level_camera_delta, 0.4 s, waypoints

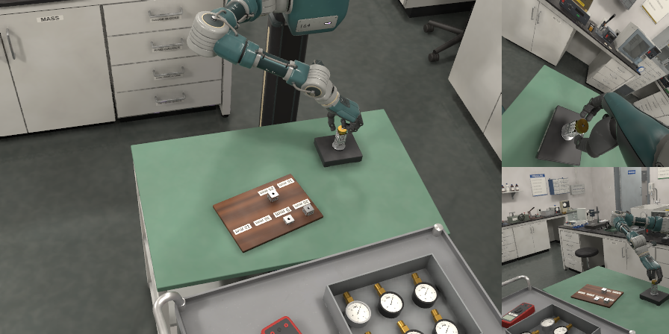R 347 1437 1425, 0 100 1, 100 0 3, 34, tips 15 22 124, 24 71 125, 6 71 125, -10 40 66, -21 39 59. Base. Camera 2351, 4 75 66, 100 -5 0

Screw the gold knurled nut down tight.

R500500499499414499501t500500500i500499500m500500500r500500500l499500499 B500500500
